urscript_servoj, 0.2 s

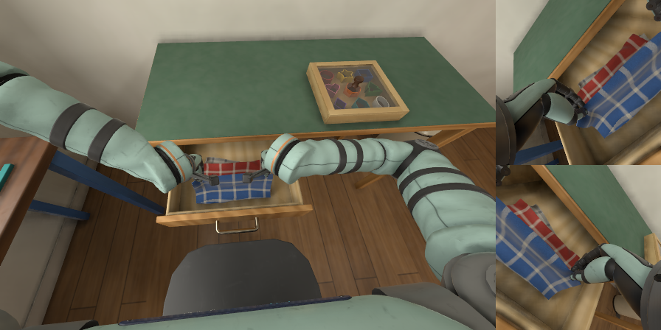R joints 62 44 -61 135 87 -131 137, 384 -88 792, -22 0 -98, 98 0 -22, 0, tips 12 39 104, 17 50 105, 4 48 105. L joints 112 51 -115 137 72 -78 144, 384 106 792, -22 0 -98, -98 0 22, 0, tips 14 -37 102, 17 -49 104, 3 -45 105. Torso joints 163. Base. Head -5 50. Camera 186 -7 1255, 45 -6 -89, -9 -100 2
servoj([1.0753, 0.7734, -1.0636, 2.3552, 1.5241, -2.2801, 2.3973]) # right
rq_move(255) # right
set_thumb([0.012, 0.039, 0.104]) # right
set_index([0.017, 0.050, 0.105]) # right
set_middle([0.004, 0.048, 0.105]) # right
servoj([1.9589, 0.8896, -2.0060, 2.3887, 1.2495, -1.3546, 2.5129]) # left
rq_move(255) # left
set_thumb([0.014, -0.037, 0.102]) # left
set_index([0.017, -0.049, 0.104]) # left
set_middle([0.003, -0.045, 0.105]) # left
set_torso([0.163])
set_base([0.000, 0.000, 0.0000])
set_head([-0.0877, 0.8716])

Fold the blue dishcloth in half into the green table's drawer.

servoj([1.0610, 0.7707, -1.0592, 2.3420, 1.4928, -2.2661, 2.3693]) # right
set_thumb([0.015, 0.057, 0.097]) # right
set_index([0.017, 0.038, 0.101]) # right
set_middle([0.003, 0.043, 0.102]) # right
servoj([1.9441, 0.8878, -2.0088, 2.3748, 1.2281, -1.3532, 2.5096]) # left
set_thumb([0.014, -0.047, 0.098]) # left
set_index([0.017, -0.041, 0.101]) # left
set_middle([0.004, -0.040, 0.103]) # left
